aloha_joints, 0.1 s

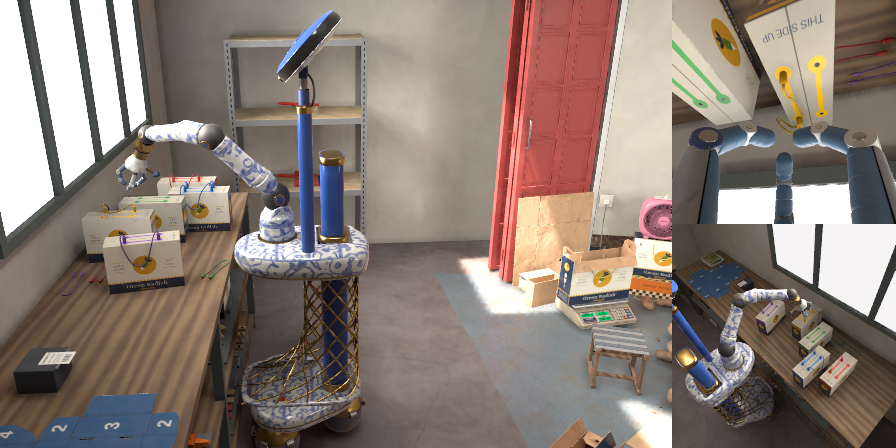R joints -19 38 -56 78 44 55 -87, 667 -163 295, 45 -11 -89, 65 72 24, 22, tips 0 -19 133, 16 9 133, -17 10 132. Torso joints 572. Base. Camera -35 2240 1039, -6 -93 -36, -100 7 -1
[-0.325, 0.669, -0.978, 1.357, 0.773, 0.961, -1.510, 0.16, 0.000, -0.019, 0.133, 0.016, 0.009, 0.133, -0.017, 0.010, 0.132, 0.572, 0.000, 0.000, 0.000]

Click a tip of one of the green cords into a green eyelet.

[-0.317, 0.671, -0.975, 1.354, 0.777, 0.962, -1.515, 0.16, 0.000, -0.020, 0.132, 0.016, 0.009, 0.133, -0.017, 0.009, 0.132, 0.572, 0.000, -0.010, 0.000]
